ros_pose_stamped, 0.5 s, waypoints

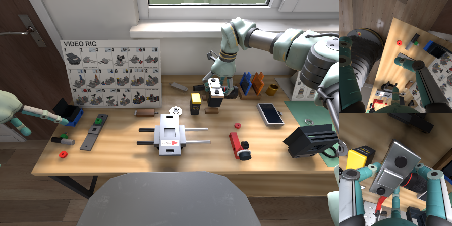R 634 -224 107, 0 0 -100, -1 -100 0, 63, tips 0 -44 146, 32 20 146, -31 20 145. L 356 399 191, 0 0 -100, 64 77 0, 120, tips 0 6 145, 86 -49 137, -86 -49 138. Base. Head -1 49. Camera 104 0 566, 65 -1 -76, -2 -100 0
right_pose: {position: {x: 0.6341, y: -0.2235, z: 0.1066}, orientation: {x: 1.000, y: -0.007, z: 0.001, w: 0.001}}
right_gripper: {position: 0.0632}
right_thumb: {thumb_x: 0.0000, thumb_y: -0.0438, thumb_z: 0.1458}
right_index: {index_x: 0.0322, index_y: 0.0202, index_z: 0.1455}
right_middle: {middle_x: -0.0313, middle_y: 0.0198, middle_z: 0.1455}
left_pose: {position: {x: 0.3561, y: 0.3988, z: 0.1910}, orientation: {x: 0.342, y: 0.940, z: 0.001, w: 0.000}}
left_gripper: {position: 0.1201}
left_thumb: {thumb_x: 0.0000, thumb_y: 0.0058, thumb_z: 0.1453}
left_index: {index_x: 0.0862, index_y: -0.0495, index_z: 0.1373}
left_middle: {middle_x: -0.0859, middle_y: -0.0492, middle_z: 0.1377}
base: {forward: 0.0000, left: 0.0000, turn_left: 0.000}
head: {pan: -0.018, tilt: 0.860}

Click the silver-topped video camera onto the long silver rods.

right_pose: {position: {x: 0.6339, y: -0.2234, z: 0.1158}, orientation: {x: 1.000, y: -0.008, z: -0.001, w: 0.001}}
right_gripper: {position: 0.0485}
right_thumb: {thumb_x: 0.0000, thumb_y: -0.0143, thumb_z: 0.1367}
right_index: {index_x: 0.0072, index_y: -0.0031, index_z: 0.1326}
right_middle: {middle_x: -0.0073, middle_y: -0.0034, middle_z: 0.1325}
left_pose: {position: {x: 0.3560, y: 0.3988, z: 0.1910}, orientation: {x: 0.342, y: 0.940, z: 0.002, w: 0.000}}
left_thumb: {thumb_x: 0.0000, thumb_y: 0.0056, thumb_z: 0.1452}
left_index: {index_x: 0.0869, index_y: -0.0496, index_z: 0.1374}
left_middle: {middle_x: -0.0858, middle_y: -0.0492, middle_z: 0.1378}
base: {forward: 0.0000, left: -0.0001, turn_left: 0.000}
